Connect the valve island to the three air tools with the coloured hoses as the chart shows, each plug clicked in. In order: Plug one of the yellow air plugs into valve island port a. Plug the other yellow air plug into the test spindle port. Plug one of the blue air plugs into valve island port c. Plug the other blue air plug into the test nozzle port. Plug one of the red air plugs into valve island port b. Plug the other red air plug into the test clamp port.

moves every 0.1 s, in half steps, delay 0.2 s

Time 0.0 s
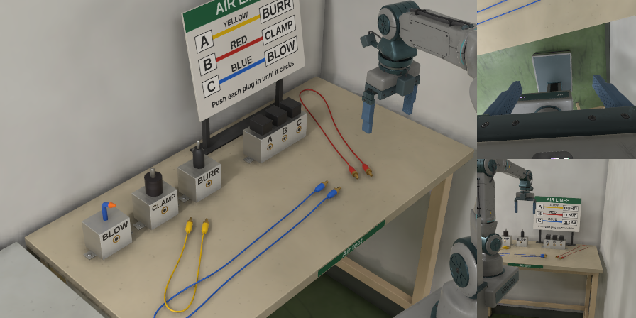C536 R580732604500600500581500559110e616663523

hold
B505500500
B518500500
B534500500
B545500500
B545500500
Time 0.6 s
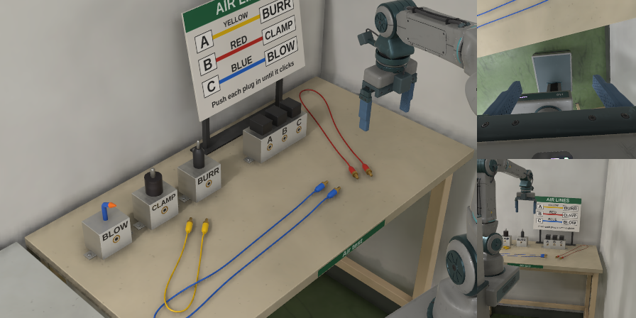C536 R576731609500600500581500559110e612663529

B537500500
B521500500
hold
hold
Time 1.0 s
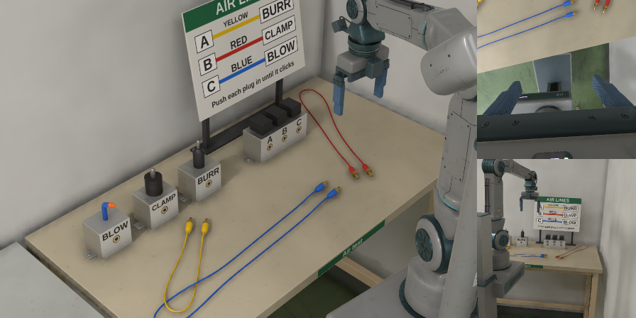C536 R566732623500600499581500559110e602663542

hold
hold
hold
hold
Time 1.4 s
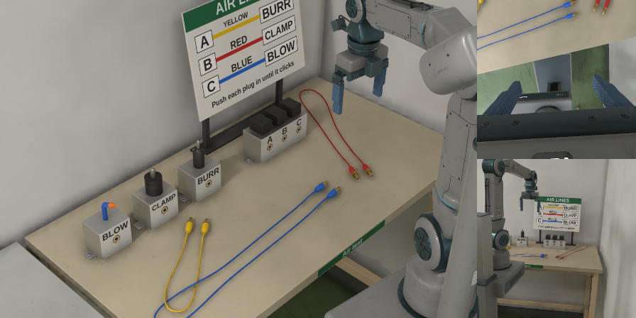C536 R566732622500600500581500559110e602663542

R489506498500502500460
R473516500502506502460
R449528501505510503460
R428542500505514503500
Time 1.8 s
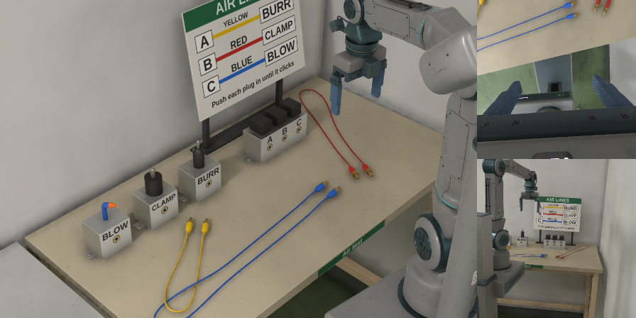C536 R562734622499600501582500557110e602663542

R412556500507520505500
R402566500508522506500
R399570498510522506460
R402576500509522504462
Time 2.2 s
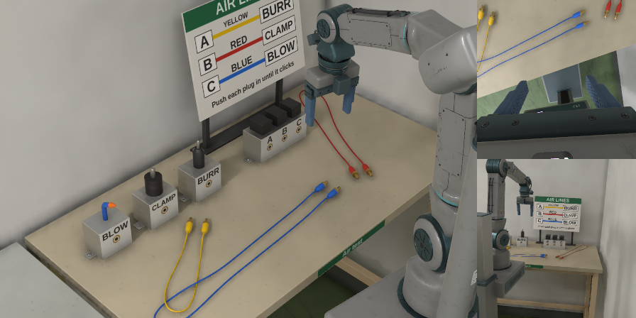C536 R546745622497600505589500546070e598664550

R406580501509522504500
R408582501510522506500
R410584500510524506500
R412588500511524504500
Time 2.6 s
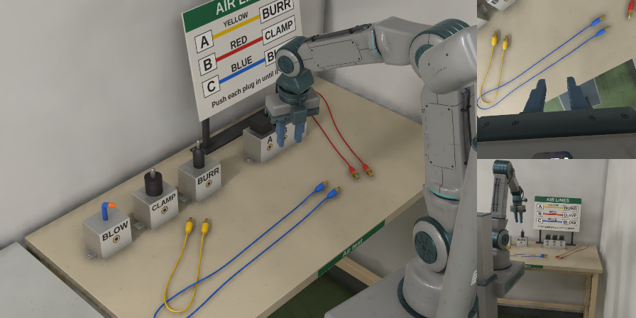C536 R522764622496599513596500528032e588667563

R414590501511522504500
R416590501511522504500
R418590502511522502500
R420594500509522502500
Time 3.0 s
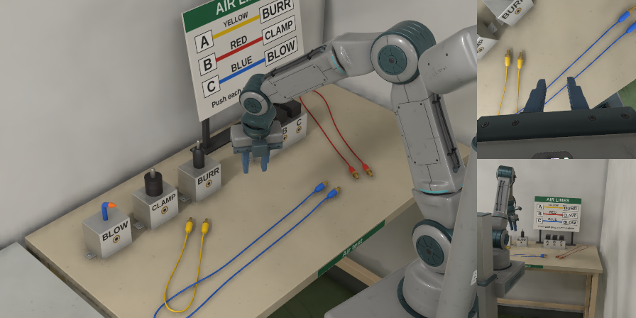C536 R506782622498598520599500513032e571675574

R422594501511522502500
R427588502511522502500
R437576502508518500500
R451562503508514500500
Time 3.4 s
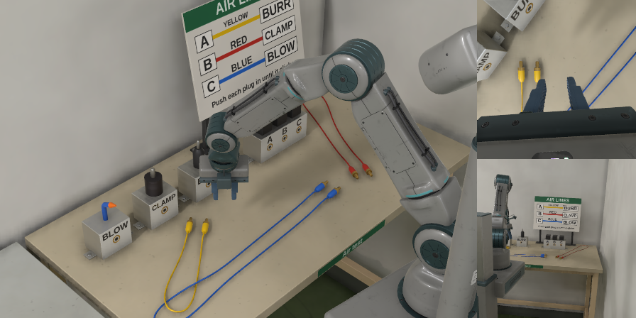C536 R487804622502596528600500494032e550688577

R468540503506510501500
R482524500502506502500
R492510500
hold
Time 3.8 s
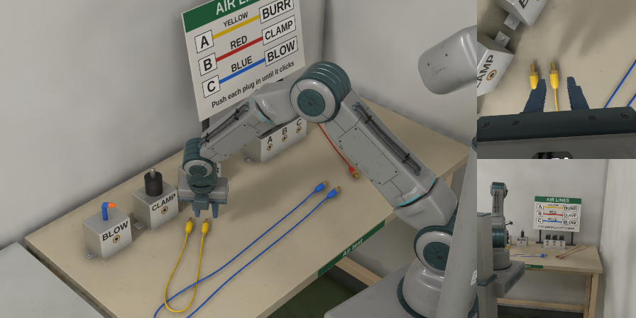C536 R481812622504595530599500488032e540697577

hold
hold
R501510504
R499522506502498500500
R499534506
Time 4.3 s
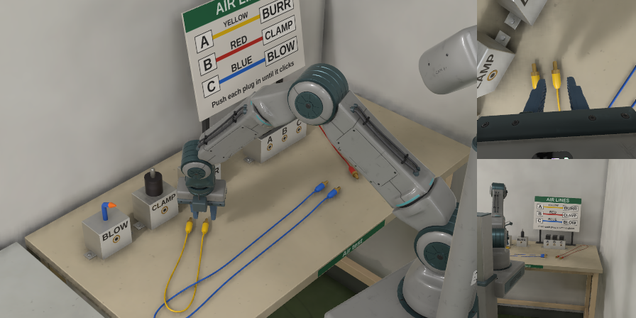C536 R481812622504595530599500488032e539698577

R501538504
R500534502500498500500
R500526500
R500518500
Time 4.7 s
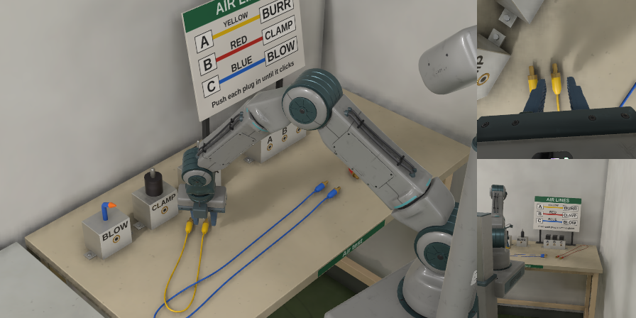C536 R481820624504595531599500489032e536702578

R500512500
hold
hold
R500502500500500500468
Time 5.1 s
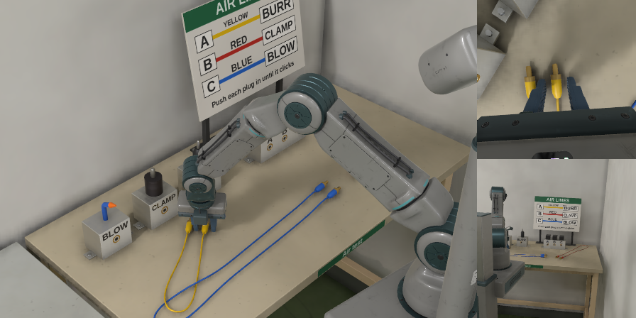C536 R481823623503595531599500489032e534704578

hold
R500502500
hold
hold
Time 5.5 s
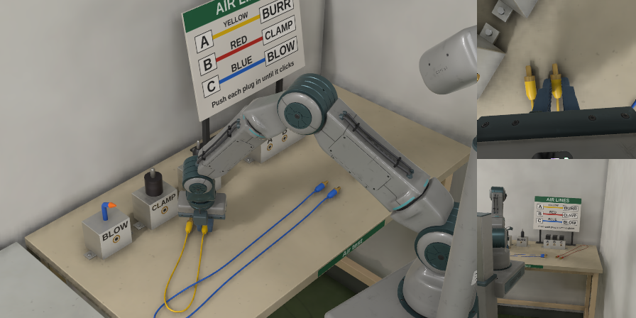C536 R481823623503595531599500489014e534704578

hold
R502490502
R505474505
R519450520500496500500
R536438539500490500500
R559446562500482500500e566456536
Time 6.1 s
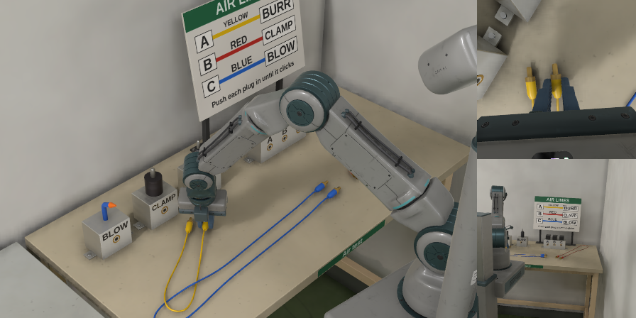C536 R483818625503595531600500491014e538700578

R579464578500474500500
R591482584498466500500
R593492583498462500500
R595498583500460498500
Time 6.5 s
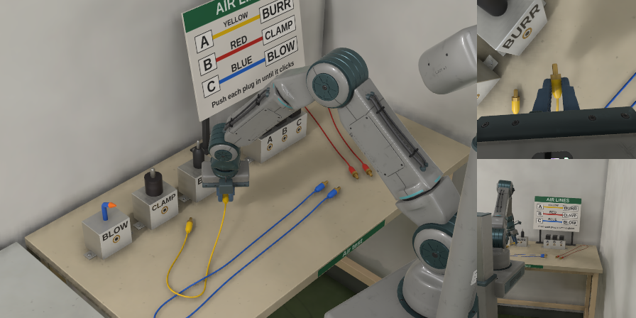C536 R501809643496595531599500513014e553692587

R595502583500460498500
R591506586500460500500
R586510591500460500500
R577514593500462500500e604536579
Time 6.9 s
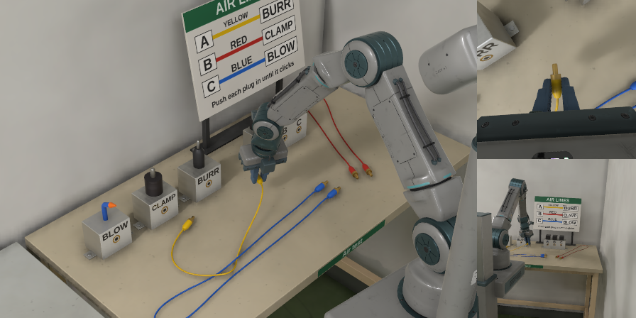C536 R519809659488595528592500539014e572690601

R565514596500462500500
R545514588500468500500
R523514575500474500500
R506512552500482500500
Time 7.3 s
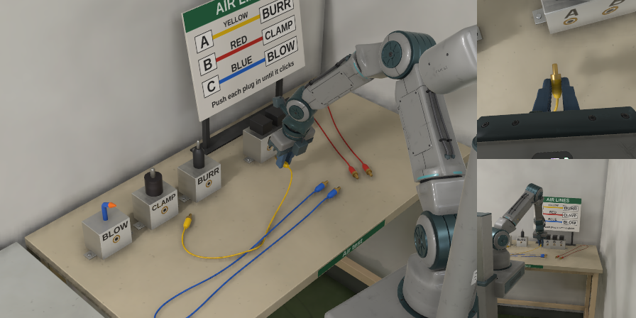C536 R533812679481595523578500562014e592700617

R499508531500490500500
R497504513
hold
R500500500502500500500
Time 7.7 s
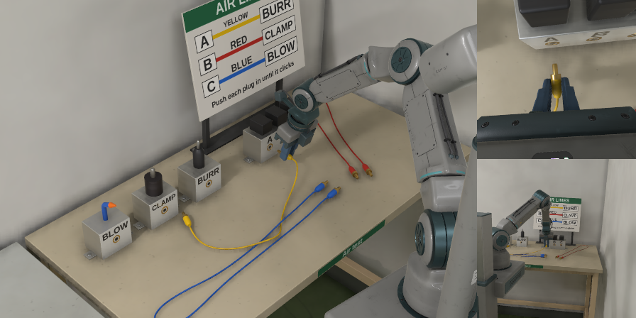C536 R534814687479595521572501569014e596708622

hold
hold
hold
hold
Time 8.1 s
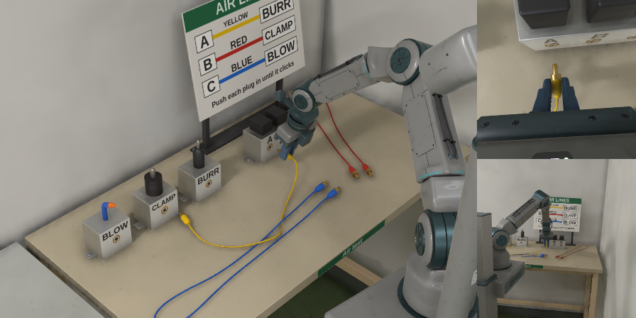C536 R534814687479595522572500569014e596707622

R495500505500498500500
R488500511
R483502514
R483502514
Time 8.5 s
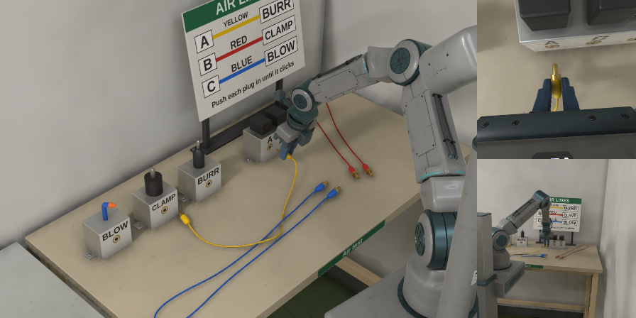C536 R533815688479595522571500570014e595708622

R487500513
R490500510
R490502510
R488502509
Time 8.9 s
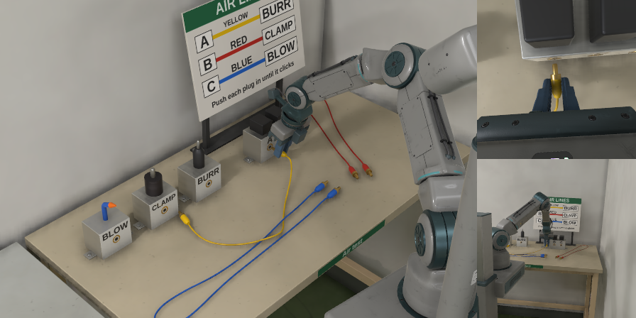C536 R530815691479595522571500570014e593711624

R488500511
R488498511
R487500513
R485500516
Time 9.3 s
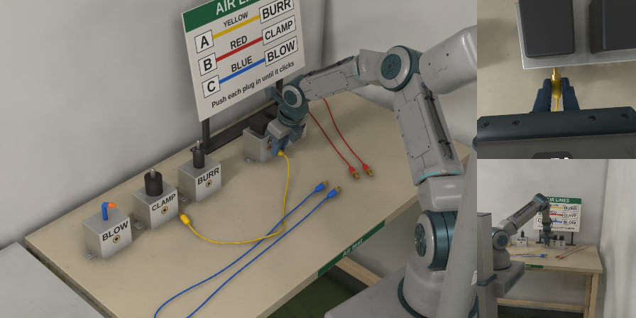C536 R527815693479595521572500570014e591714625

R485500516
R482500519
hold
hold
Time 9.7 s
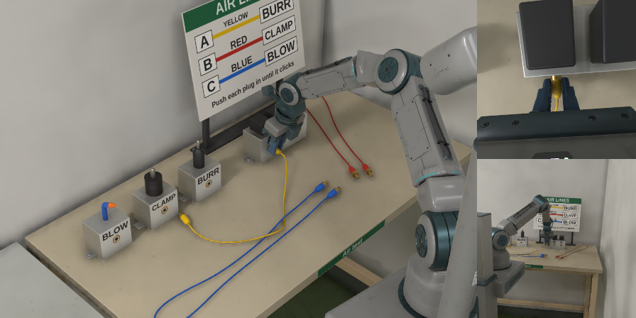C536 R526815694480596520571500570015e589716626

R494500508
R498500502
R500500500503500503500
R502500498
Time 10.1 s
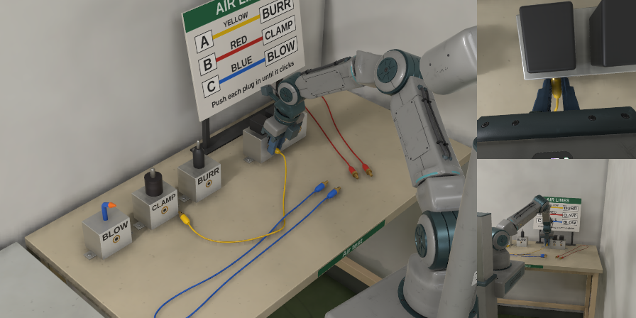C536 R526815694479596521571500570014e590715626

hold
hold
R500498498500498500517
hold
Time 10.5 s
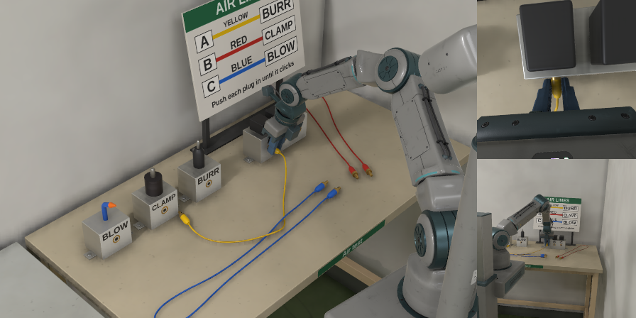C536 R526815694479595522572500570014e590715625

R502498498500500500500
R502500500
R502498500
R502490498
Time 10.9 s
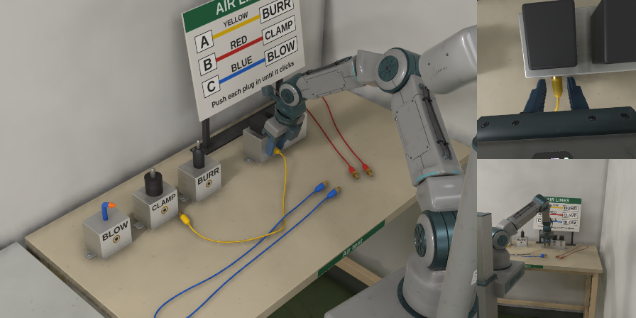C536 R526815694479595522571500570031e590714625

R502476491
R500460473
R491450453500502500500
R468458431500506500500e487446462
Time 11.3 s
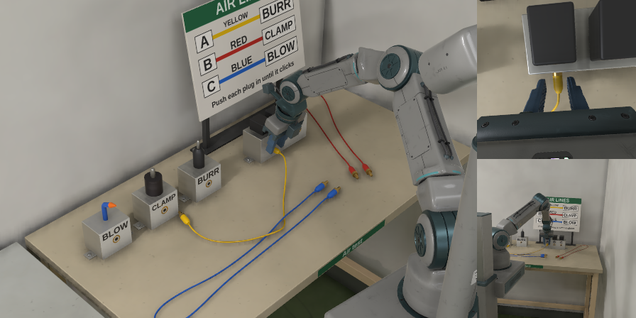C536 R526810691479595522571500570031e591710623

R444474416500508500500
R429490414500508500500
R424498417500510500500
R423502421498510500500
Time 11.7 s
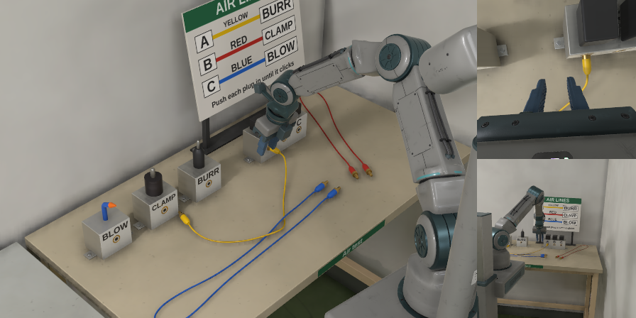C536 R516804675480595523575500566031e584699614

R419504424498510500500
R418506426500510500500
R417508425500510500500e432502464
R418512426500510500500e435508466
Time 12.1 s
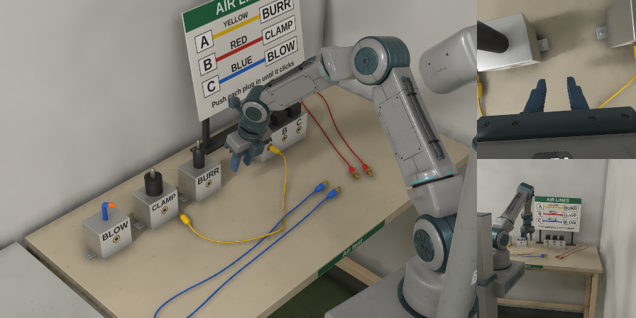C536 R498805658481595524580500560031e569696605

R420516428500510500500e432514464
R420518428500510500500e432516462
R425520431500510500500e434520464
R437524440500508500500e444522470
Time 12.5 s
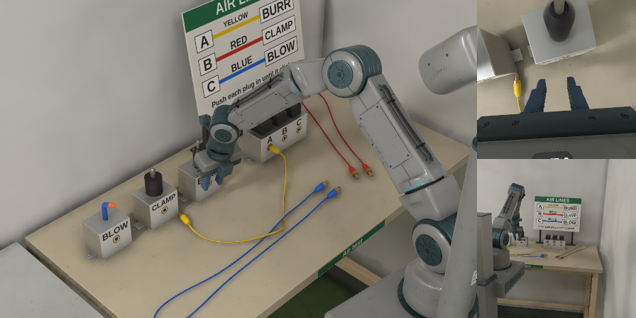C536 R480808642483595526584500554031e554699598

R452522453500508500500e457520475
R468516468
R481510482500502502500
R494506491
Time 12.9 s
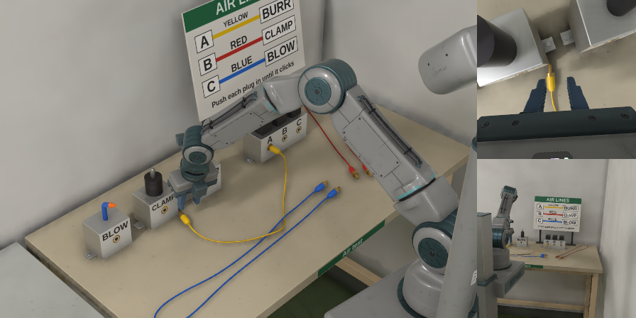C536 R469812632485595527587500549031e544704592

R500502498500500500500
hold
R500500500
R500502500
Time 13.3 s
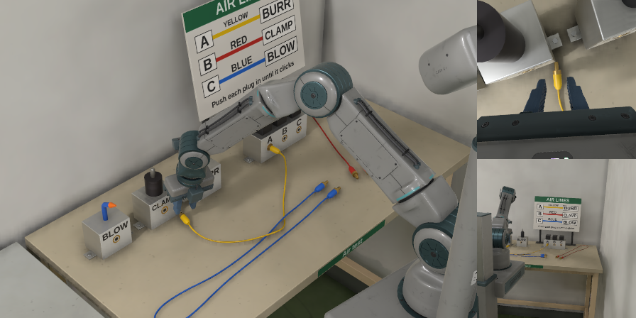C536 R468813631485595527587500549031e543704591

R500510502
R499520504
R499528504
R498532502
R500532500
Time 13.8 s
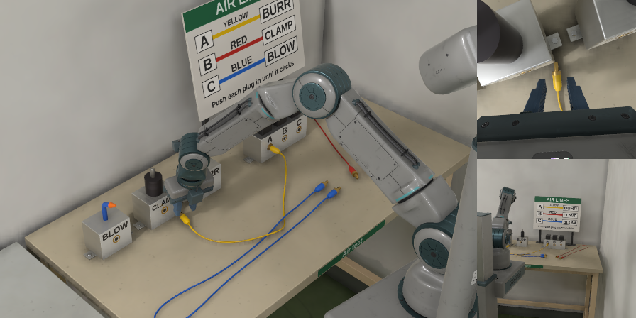C536 R468817631485595527587500549031e542706592

R500526500500498500500
R500516500
R500510500
hold
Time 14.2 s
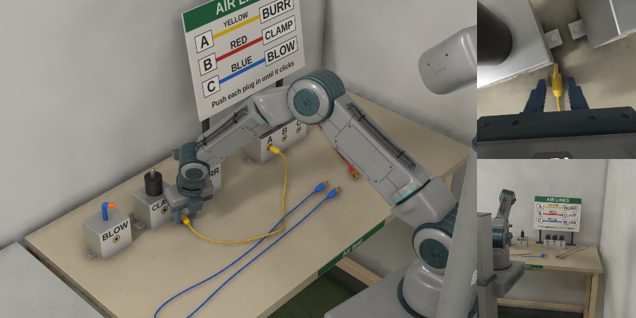C536 R468823631485595527587500549031e540709593

hold
R502502500500500500468
hold
hold
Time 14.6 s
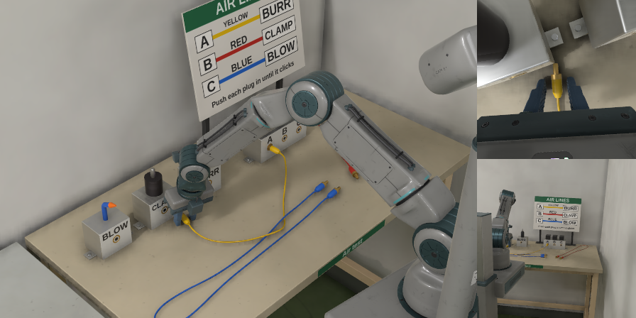C536 R468823631485595527587500549031e540710593

hold
hold
hold
R503488497
R513474495
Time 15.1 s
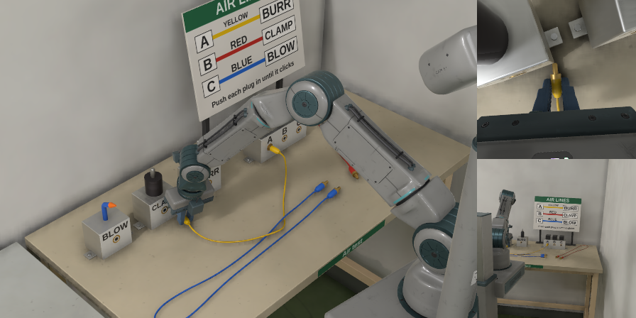C536 R468823631485595527587500549014e540709593

R536452498500496500500
R561442505500492500500
R585456524500484500500
R597484546500476498500
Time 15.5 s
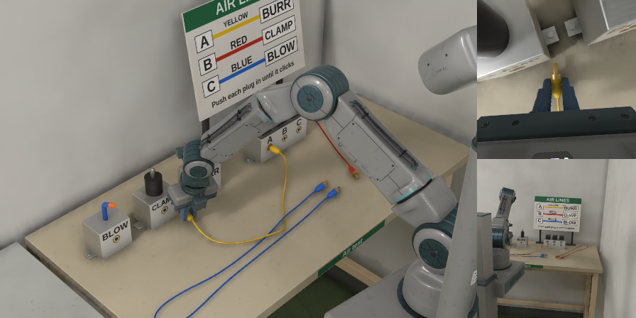C536 R473816631484595527586500551014e547700591

R579504560498474498500e573492557
R551514560498476498500e557514561
R521514548500484500500e533522546
R503510530500490500500e513520528
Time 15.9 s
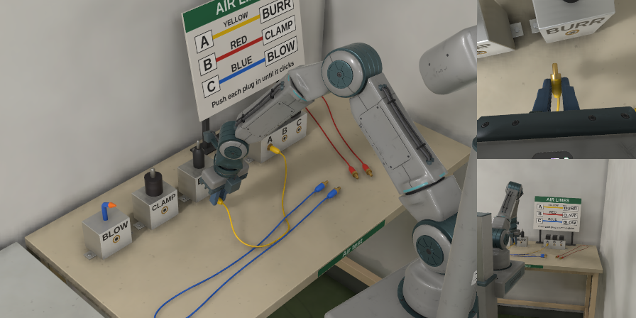C536 R491813641480595523576500565014e562697601

R497504515e503510512
Re501504504
hold
hold
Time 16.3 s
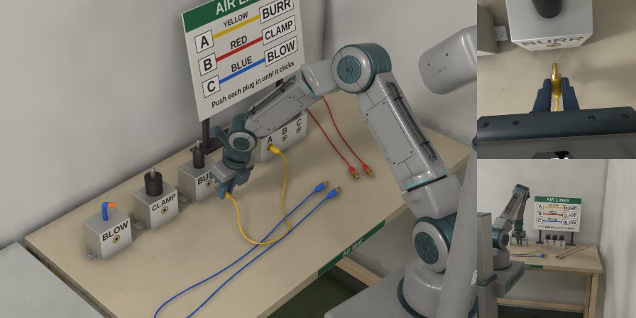C536 R492815647479595521572500570014e564700605

R495498505
R490498510
R489500513502500500500
R489500513
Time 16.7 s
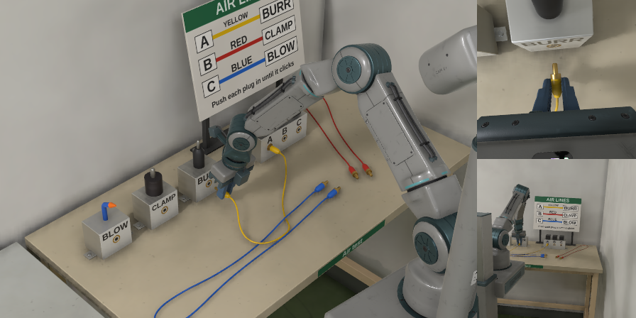C536 R491815647479595521572500570014e564701606

R489500513
R488500511
R490502510500500502500
R490502509
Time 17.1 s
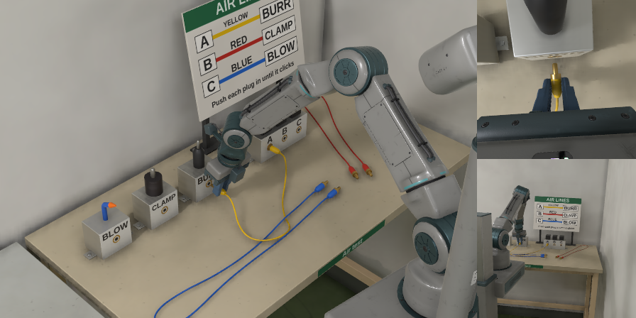C536 R489815650479595522572499570014e562703607

R490500510
R489498513
R487498513
R483498516
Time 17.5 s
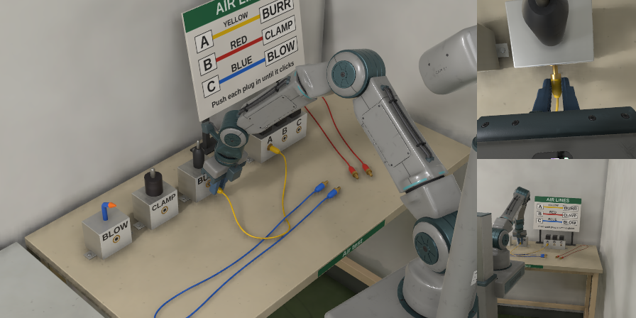C536 R487815652479595522572500570014e561705608

R485498514
R483498516
R485498514
R488498511
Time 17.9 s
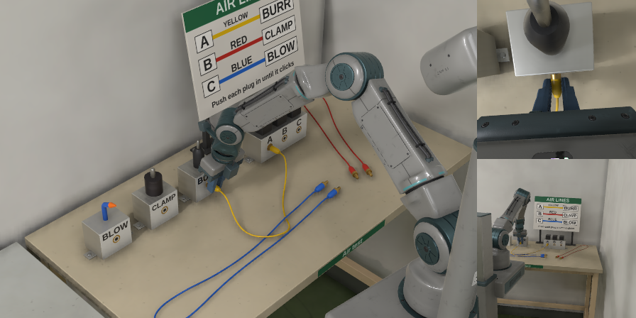C536 R485815654480596521572500570014e561707609

hold
hold
R493498506
R497498503
R500498500
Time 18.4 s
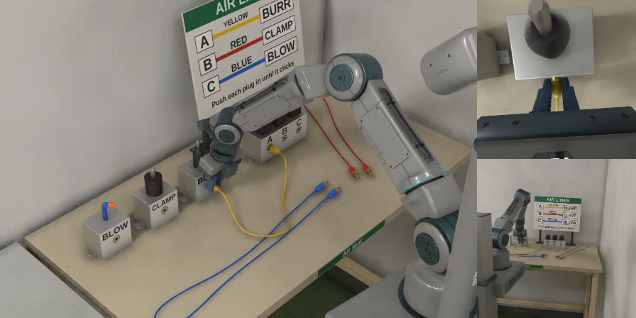C536 R485815654480596521572500570014e561707609

R502498498
hold
hold
R502498498500500500517
